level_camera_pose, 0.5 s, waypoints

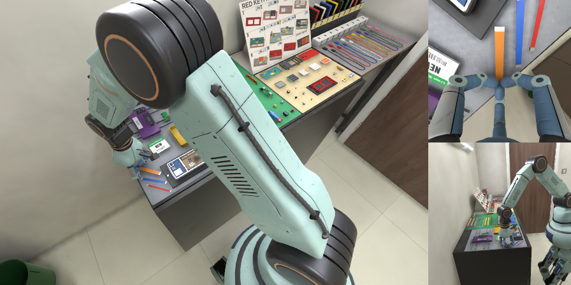R -261 636 337, -1 100 0, -71 -1 -71, 5, tips 0 -12 132, 10 5 132, -7 4 132. Camera 643, 0 82 57, 100 0 0
R435659334499600500429499429005t500500500i500500500m500500500

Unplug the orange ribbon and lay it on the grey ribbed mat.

R435660334497600500429498429000t500505497i492496495m507496495
